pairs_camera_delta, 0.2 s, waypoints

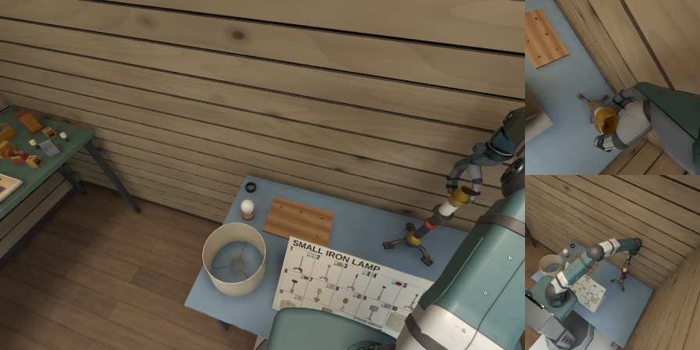R 587 54 726, -4 97 24, 5 -24 97, 58, tips 15 10 124, 24 84 125, 7 84 126. Base. Camera 1693, 0 -63 -78

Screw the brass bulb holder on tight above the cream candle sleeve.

position x=-1 y=+1 z=+0 rotation rx=+0.0 ry=-17.7 rz=-21.7 grip=+1 thumb thumb_x=+0 thumb_y=+0 thumb_z=+0 index index_x=+0 index_y=+0 index_z=+0 middle middle_x=+0 middle_y=+0 middle_z=+0 | base forward=+0 left=+0 turn_left=+0.0
